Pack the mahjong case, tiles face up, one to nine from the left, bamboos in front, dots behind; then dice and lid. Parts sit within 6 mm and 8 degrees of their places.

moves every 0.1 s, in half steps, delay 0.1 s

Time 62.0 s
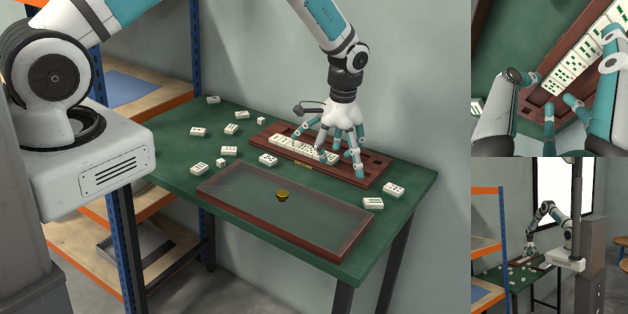C531 R562641489501600503576497565051t500464647i607465633m520528647r481525646l393465634e496512447

R521484442496406498500i503499497l497499497
R522492435498404499500l499500499
R523496434498406499500i502499498
R523498434498408499500l498499498
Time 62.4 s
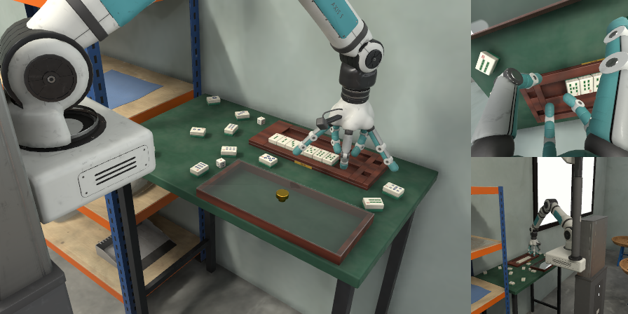C531 R567638478501600502521498598051t500466647i611464630m520528647r480527647l391465633e497509441

R525498434498408499500l496499496
R525498432498408499500
R523500432498406499500
R521506437499406497500l498499498
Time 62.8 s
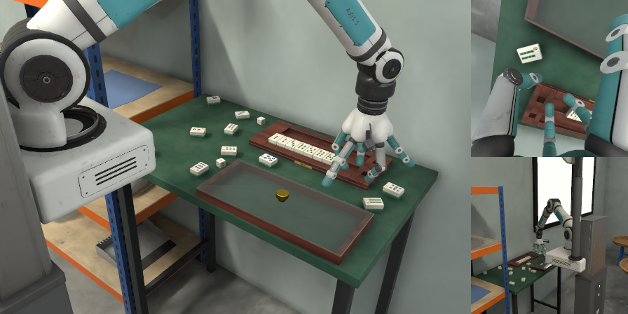C531 R572638464500600501454499589052t500466647i613463629m520528647r480527647l390465632e500509435

R517514446499408497500
R513518460498422499500
R506518476498446499500l496499496
R500512489498470499500
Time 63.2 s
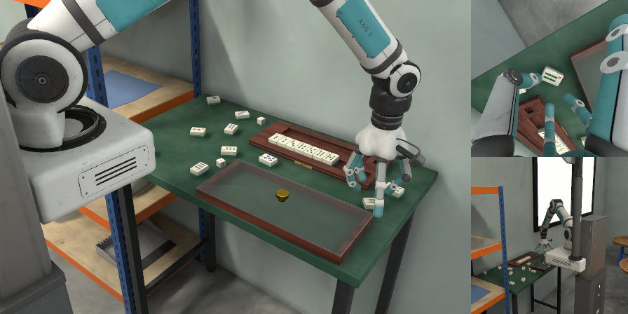C531 R576641452500600501410499543052t500466647i613463629m520528647r480527647l391465632e503511430

hold
Rl498499497
hold
hold
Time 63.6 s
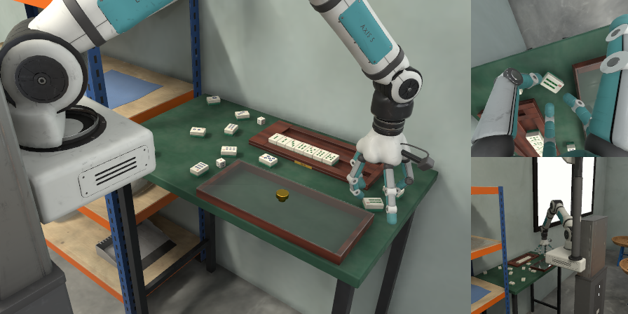C531 R577643451500600500405500531052t500466647i613463629m520528647r480527647l391465632e504512429

Rl498499498
Rl496498496
R497498501
Rl497499498
Rl497500497
Rl497499497
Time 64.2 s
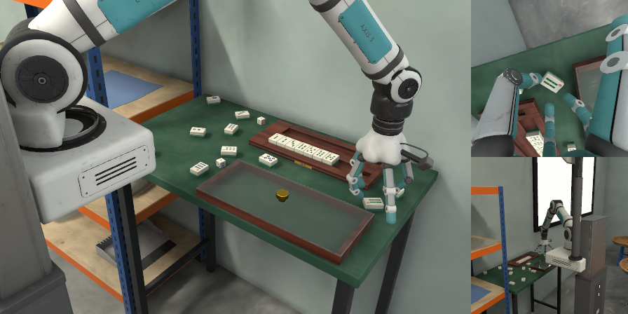C531 R577643451500600500405500531052t500466647i613463629m520528647r480527647l390464632e504512430

hold
R498500499
R498510499
R498522499
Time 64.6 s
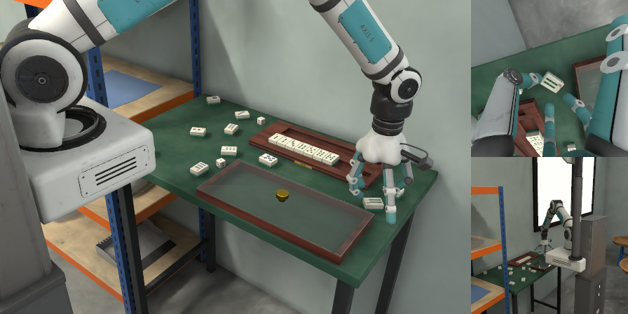C531 R577643451500600500405500531052t500466647i613463629m520528647r480527647l388463629e504512430

R497524501
R500518500t500502500m499498500r501498500
R500510500t500505500m497496500r503495500
Rm497496500
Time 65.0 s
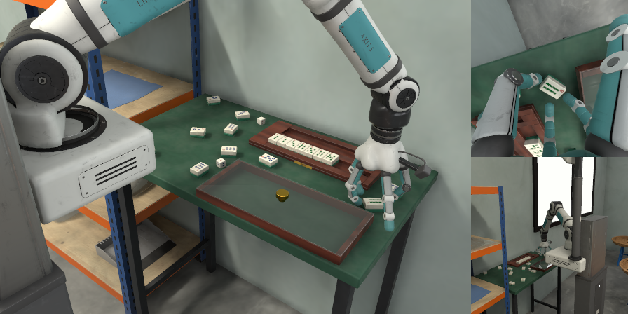C531 R577648451500600500405500531050t500467647i613463629m519527647r481527647l388463629e505515430

Rt500505500m497495500r503496500
Rt500502499i498501502m499498499r502498499l501501501
Rt500501500i500500501m499499500l499500500
Rt500502499i499500501m499498499r501498499l501501501
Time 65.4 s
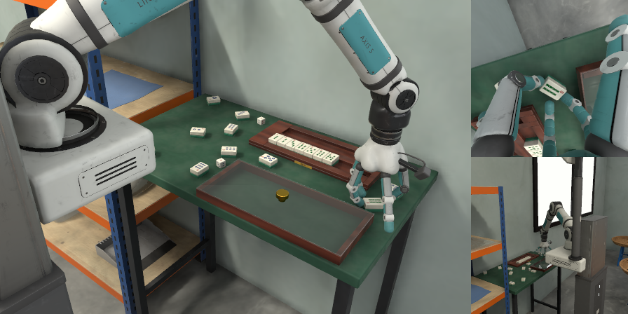C531 R577648451500600500405500531040t500472646i612464629m517523647r484522647l388463630e506515430

Ri497501503l503501502
R498494499i498501502l502501502
R498478499500504500500i499500500
R497462503500514500500t500501500l498499498
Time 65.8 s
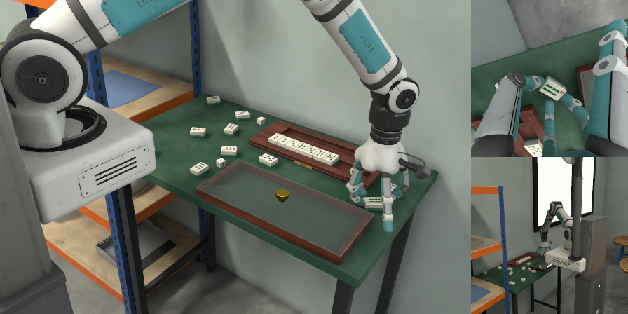C531 R577648451500600500405500531039t500472646i610464632m517523647r485521646l392465634e505515430

R494452515503544499500
R491452531505574498500
R487462545505590498500i503499497
R486476553504594500500
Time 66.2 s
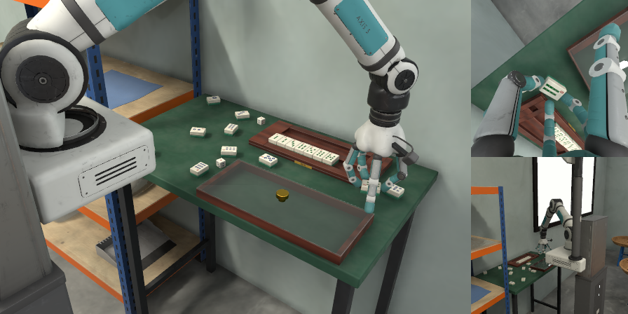C531 R575638456501600502424500565039t500472647i606465635m516523647r485520646l393465634e502509431

R483488558506596501500
R483494558508598501500
R483498558508598501500
R483498558508596501500
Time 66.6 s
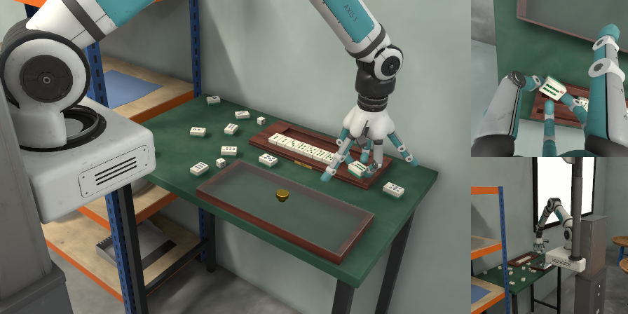C531 R572636468504600505485496599039t500472647i605466636m516523647r485520646l393465634e499507435

R483500558510596502500
R484500556509596504500
R485504550511594505500
R489508541511586505500
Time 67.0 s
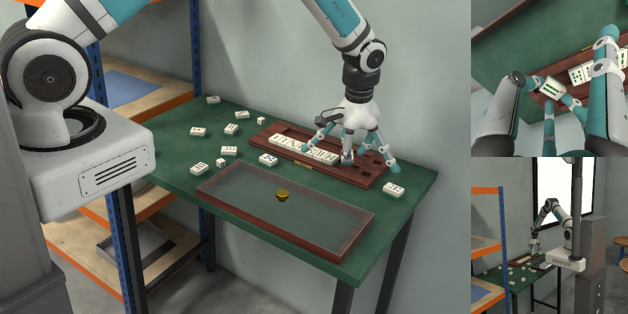C531 R569637481506600507553491584039t500472647i605466636m516523647r485520646l393465634e497508441

R491512525507562503500
R496512509505538502500
R499506502504518502500
hold
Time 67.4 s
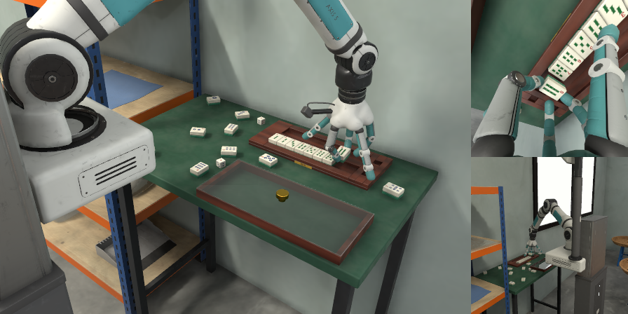C531 R568639486507599510582489556039t500472647i605466636m516523647r485520646l393465634e496509443

hold
hold
R499508497
R499518497
R499522497501500503500
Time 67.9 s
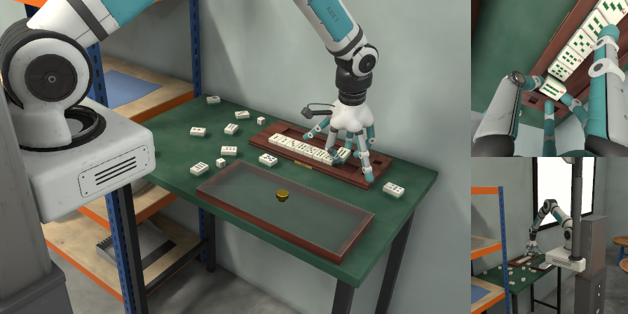C531 R568641486507599510583489555039t500472647i605466636m516523647r485520646l393465634e497510443

R499516497
R497508497500500500500t500502499
R495502496498500499500
R497502497494500504500
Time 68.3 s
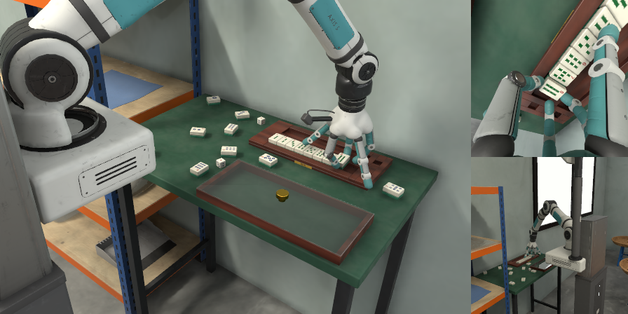C531 R568644486506599510583489555038t500472646i605466636m516523647r485520646l393465634e498512444

R501504503487500510500t500501500i504499497l498500498
R499506506486500511500i501500499m500499500l499500499
R499504506490500509500t500499500i499500500m501500500l499500500
R498500504494500504500i499500501r499501500
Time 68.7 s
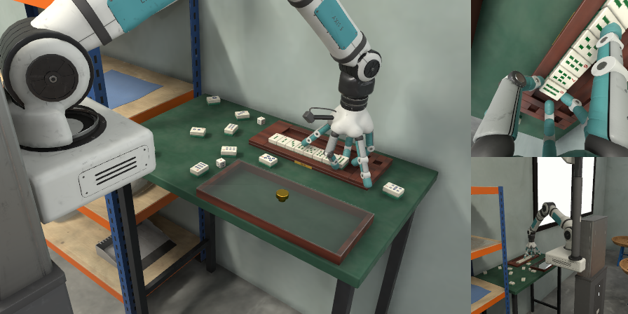C531 R568645486500600502583499556039t500472647i606465635m517524647r485520646l394466636e499516446

Rt500498500i497501502m501501500
Rr499502500l499500500
Rt500497500i498501502m502503500r498503500l501500501
Rt500497500m502504500r497504500l501500501
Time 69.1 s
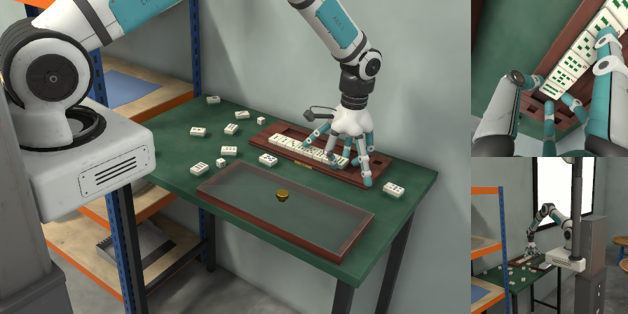C531 R568646486499600500583501556042t500470647i603466638m518524647r484522646l392465634e500518447

Rm502503500r498503500l500499500
Ri502499499l499500499
R498488499500496500500t500499500l499500499
R496470500500492500500
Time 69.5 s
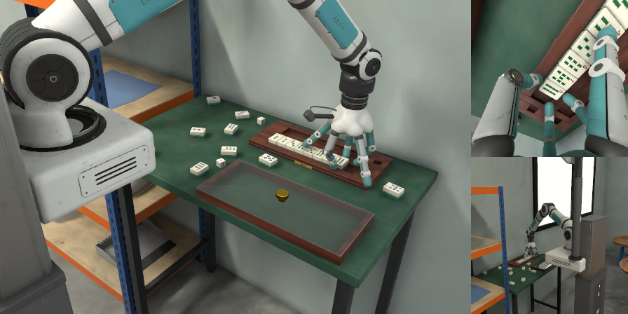C531 R568645486499600500583501556049t500467647i604466637m519527647r482525646l394465635e500518447

R471456502500476500500i504499496r499501500l496499497
R431452509502452501500i506499495r499502500
R395458515503436499500i507498494
R376472520501434498500i507498494l496499496
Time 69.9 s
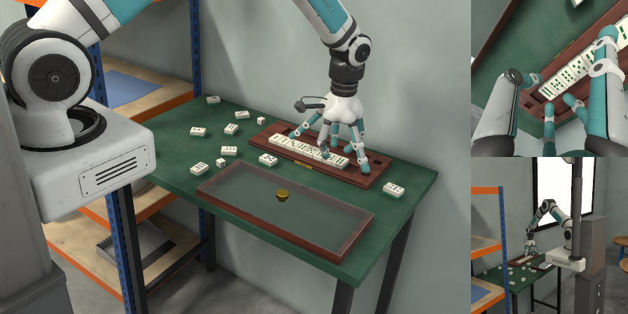C531 R558637488499600501566500575050t500467647i605466636m520528647r481526646l393465634e495509447

R368484521500438500500i507498494l496499496
R367490520499442502500i504499496
R367492518500444500500i503499497l495498495
R368496516500444500500
